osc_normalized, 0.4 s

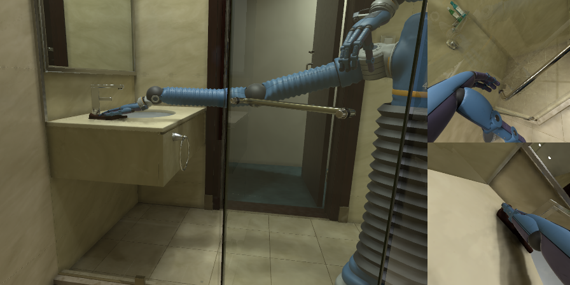R 886 -988 727, 24 -21 -95, 70 -64 32, 31, tips 62 120 84, 27 161 111, 5 173 117, -18 163 113. L 534 -44 1017, 0 0 -100, -100 0 0, 116, tips 15 27 139, 23 -111 142, 6 -111 142, -10 -112 137. Camera 1355 408 976, -57 -79 -21, -81 58 2

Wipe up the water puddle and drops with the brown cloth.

[0.135, 0.032, 0.003, 0.000, 0.000, 0.000, 0.52, 0.000, 0.000, 0.000, 0.000, 0.000, 0.000, 0.000, 0.000, 0.000, 0.000, 0.000, 0.000, 0.001, -0.001, -0.001, 0.000, 0.000, 0.000, -1.00, 0.000, 0.000, 0.000, 0.000, 0.000, 0.000, 0.000, 0.000, 0.000, 0.000, 0.000, 0.000]
